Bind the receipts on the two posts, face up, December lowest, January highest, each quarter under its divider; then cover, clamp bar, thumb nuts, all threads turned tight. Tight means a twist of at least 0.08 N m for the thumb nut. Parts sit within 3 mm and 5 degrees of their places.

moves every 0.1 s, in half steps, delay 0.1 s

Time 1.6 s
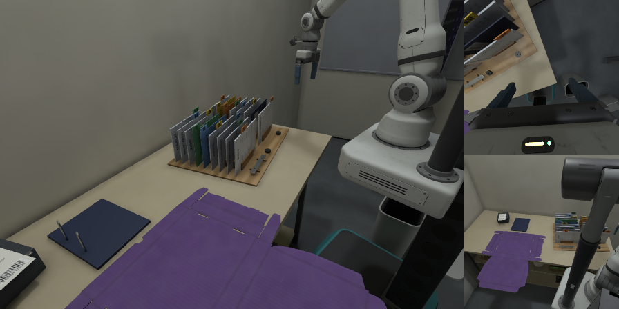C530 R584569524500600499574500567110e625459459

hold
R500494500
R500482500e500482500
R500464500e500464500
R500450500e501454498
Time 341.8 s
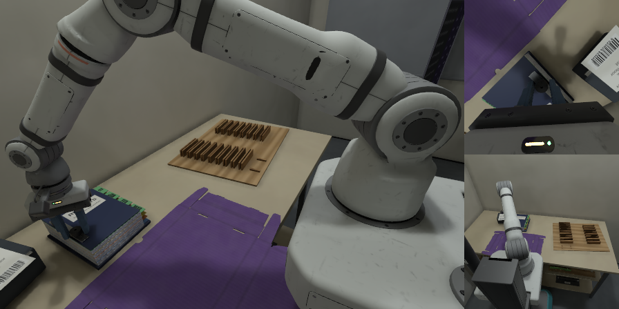C530 R408613352500600500414500450032e478492346

R501500498501398498500
R500500500501436498500
R500500500500476500500
hold
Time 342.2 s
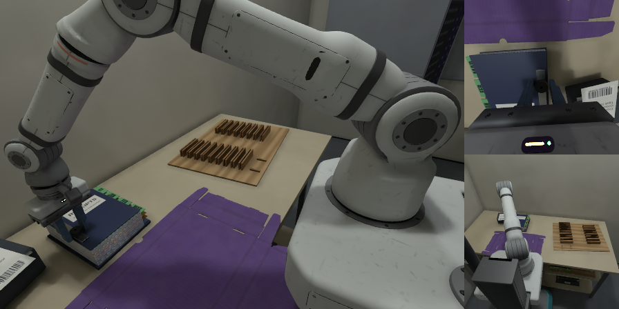C530 R408613352500600500456500410032e477492346

R502498501500500500489
hold
hold
hold
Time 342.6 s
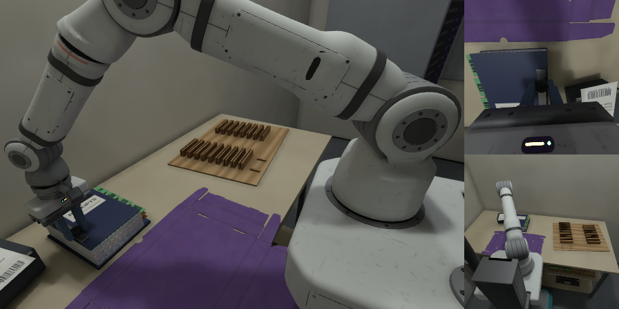C530 R408613352500600500456500410025e478492346

R500500500500510500500
R500500500500550500495
R500500500499590502500
R500500500499608502500
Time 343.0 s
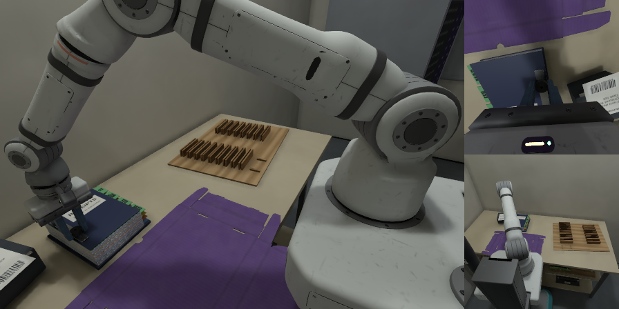C530 R408613352500600500437500422024e477492346

R500500500500612500500
R500500500498612499500
R500500500499612502500
R500500500499614502500
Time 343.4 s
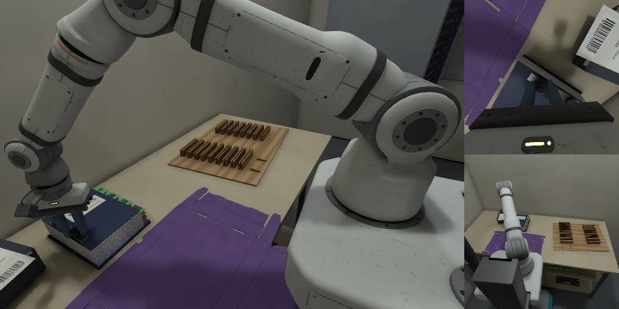C530 R408613352500600500400500491024e477492346

R500500500500614500500
R500500500498612499500
R500500500499612502500
R500500500499612502500
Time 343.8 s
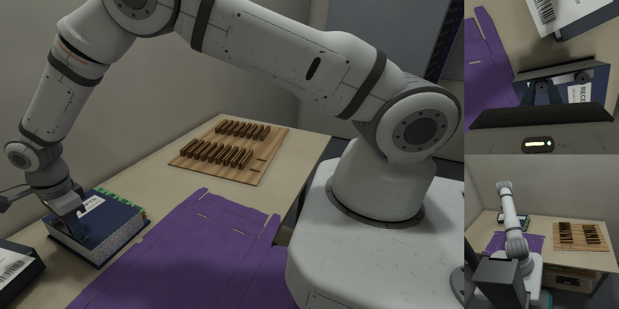C530 R408613352500600500425500566024e477492346

R500500500500612500500
R503500500498614499500
R501500498497614500500
R501500498499612502500
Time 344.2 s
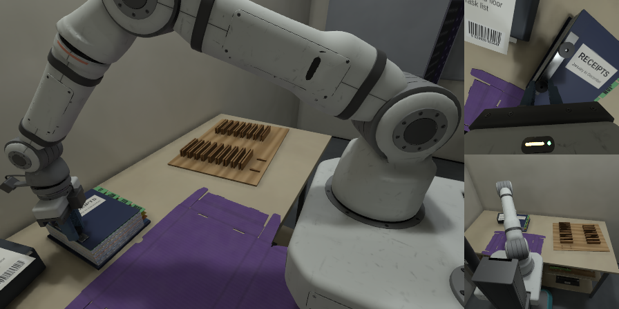C530 R408613352500600500496500600024e478492346

R500500500500612500500
R500500500498612499500
R500500500497612500500
R500500500499612502500
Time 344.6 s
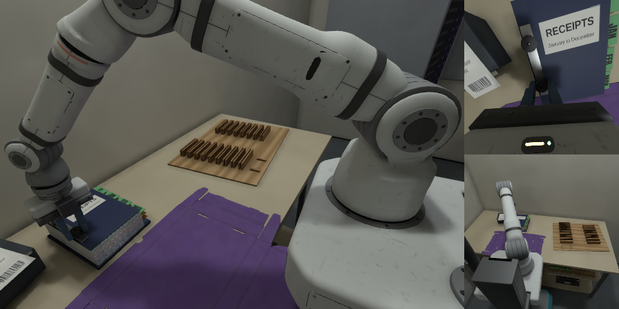C530 R408613352500600500569500573024e478492346

R500500500499614502500
R502500501497614500500
R502500501497612500500
R502500501500612500500
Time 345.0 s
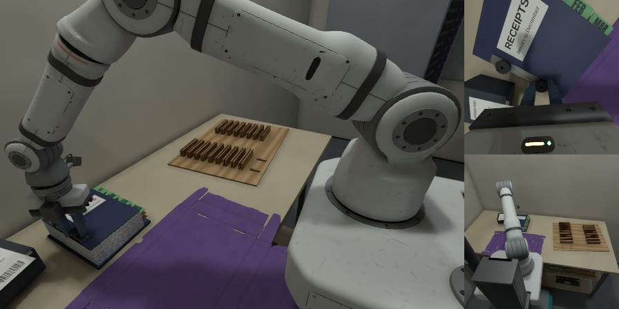C530 R408613352500600500600500500024e478492346

R502500501500614500500
R502500501499614502500
R502500501499612502500
R502500501500612500500
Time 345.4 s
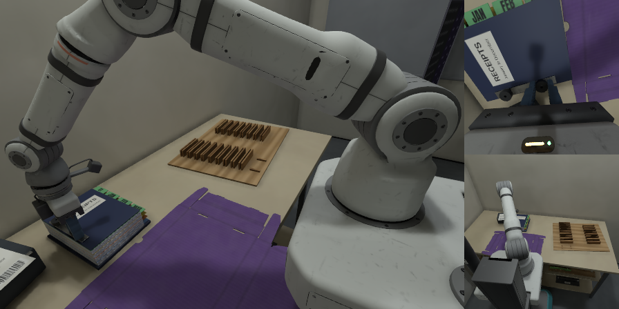C530 R408613352500600500569500428024e478492346

R502500501500602500500
R503500500500564500500
hold
hold
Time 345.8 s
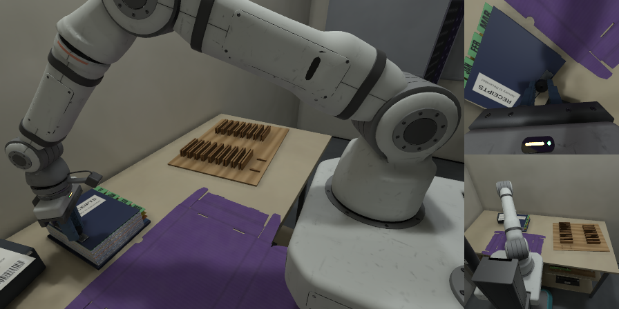C530 R408613352500600500518500402023e478492346

R503500500500500500510
R503500500500500500509
hold
hold
hold
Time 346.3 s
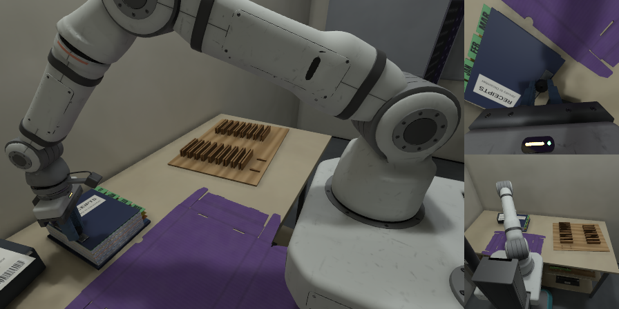C530 R408613352500600500517500401023e478492346

hold
R500498500500498500500
R500498500500470500500
R500498500500428500500
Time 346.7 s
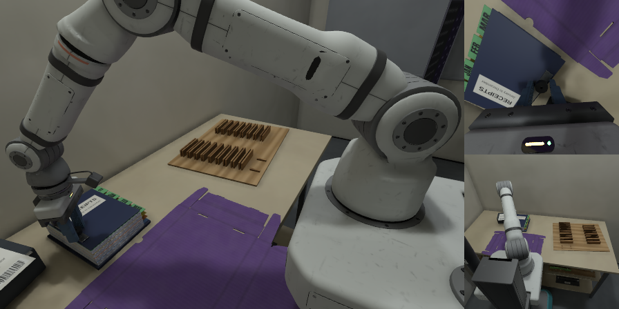C530 R408613352500600500519500402032e478492346

R500500500500398500500
R500500500500388500500
R500500500502388501500
R500498500502388501500
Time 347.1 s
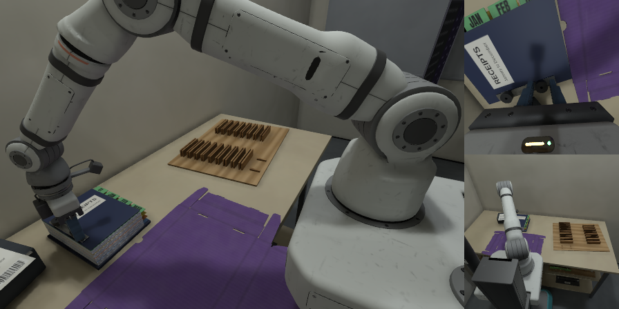C530 R408613352500600500579500438032e478492346

R500498500501388498500
R500500500501386498500
R500500500500386500500
R501500498500388500500
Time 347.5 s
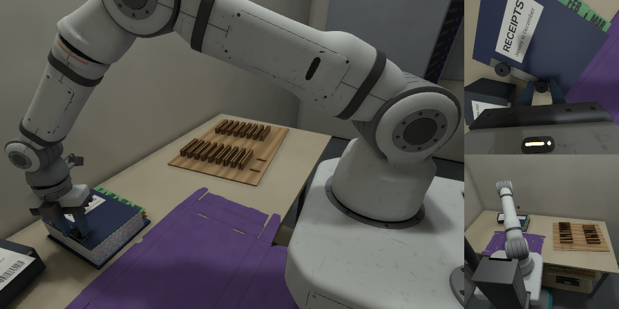C530 R408613352500600500599500515032e477492346

R500500500502388501500
R500500500502388501500
R500498500500388500500
R500498500501388498500
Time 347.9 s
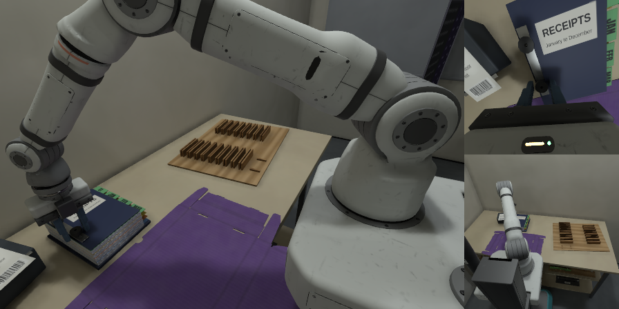C530 R408613352500600500558500581032e478492346

R500500500501386498500
R501500498502386501500
R503500500502388501500
R502498501500388500500
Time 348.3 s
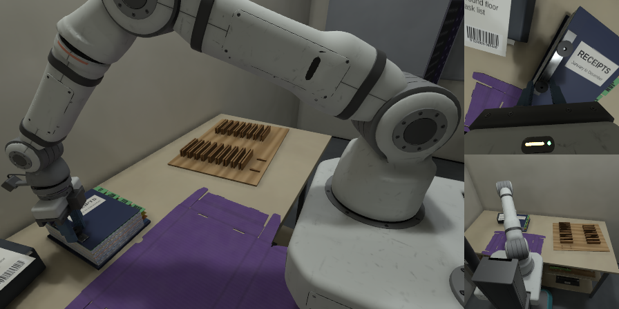C530 R408613352500600500481500598032e478492346

R500500500501388498500
R500500500503388500500
R501500498502386501500
R500498500500386500500
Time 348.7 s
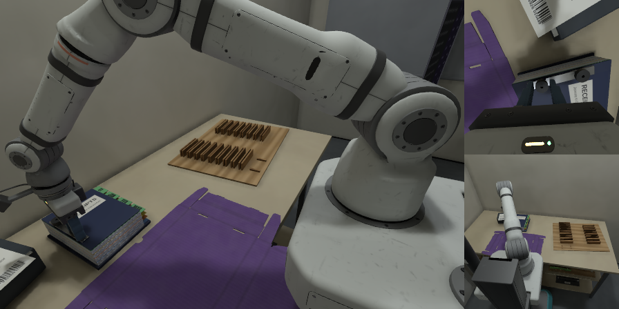C530 R408613352500600500416500555032e478492346

R499500502500388500500
R500500500500388500500
R501500498502388501500
R500498500502386501500
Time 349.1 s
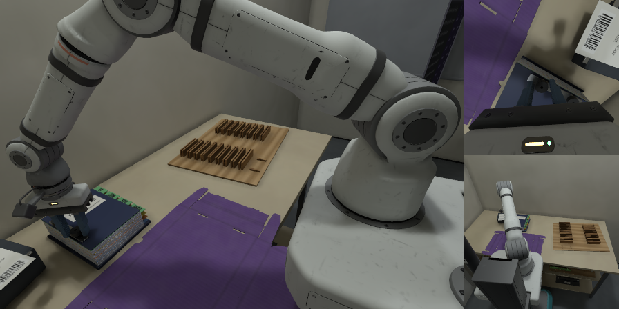C530 R408613352500600499403500477032e478492346

R500498500503386500500
R500500500501388498500
R500500500500416500500
R500500500500460500500
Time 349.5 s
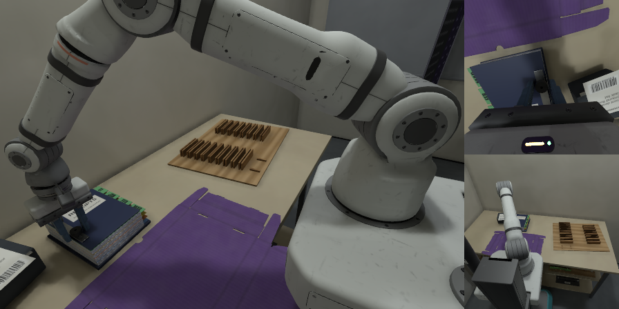C530 R408613352500600500448500414032e478492346

R502498501500490500500
R501500498500500500488
hold
R500500500
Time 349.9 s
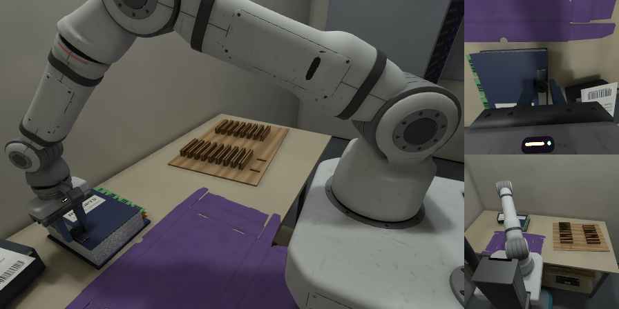C530 R408613352500600500457500410032e478492346

hold
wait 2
R500498500500500500495
R500498500500528500500
R500498500500570500500
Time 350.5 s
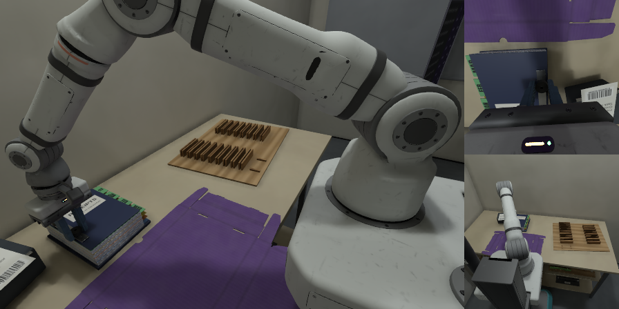C530 R408613352500600500456500410024e478492346

R500498500500602500500
R500498500500612500500
R500498500499612502500
R502498501499612502500
